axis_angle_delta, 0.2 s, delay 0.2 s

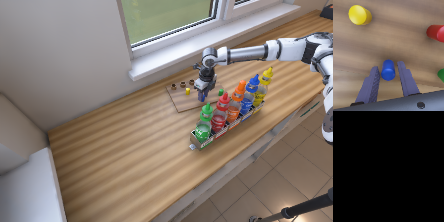R 722 -7 40, 0 1 -100, 25 -97 0, 32. Base. Camera 248 426 661, 59 -28 -76, -47 -88 -4

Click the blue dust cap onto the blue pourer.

position: 0.0 0.0 -0.9; gripper: 0.0
base: 0.0 0.0 0.0
